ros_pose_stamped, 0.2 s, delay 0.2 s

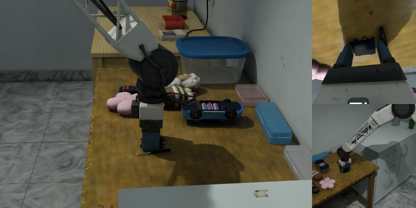R 474 863 12, 0 -1 -100, 62 -78 0, 66. Camera 1141 95 532, -60 70 -39, 76 65 1
pose: {position: {x: 0.4742, y: 0.8635, z: 0.0124}, orientation: {x: 0.945, y: 0.328, z: -0.003, w: 0.002}}
gripper: {position: 0.0656}

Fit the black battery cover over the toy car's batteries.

pose: {position: {x: 0.4750, y: 0.8641, z: 0.0102}, orientation: {x: 0.945, y: 0.328, z: -0.003, w: 0.002}}
gripper: {position: 0.0483}
